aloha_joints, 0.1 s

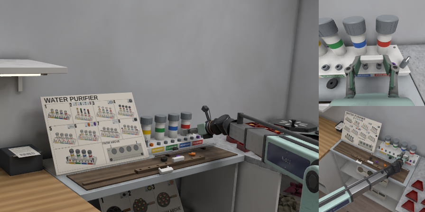R joints 25 88 129 129 52 -31 123, 911 -308 74, 94 0 -35, 0 -100 0, 59. Torso joints 546. Base. Camera -327 943 495, 75 -64 -17, -64 -77 6
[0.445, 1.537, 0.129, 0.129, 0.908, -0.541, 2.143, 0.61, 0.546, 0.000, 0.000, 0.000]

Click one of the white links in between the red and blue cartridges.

[0.445, 1.532, 0.128, 0.128, 0.915, -0.538, 2.135, 0.51, 0.546, 0.000, 0.000, 0.000]
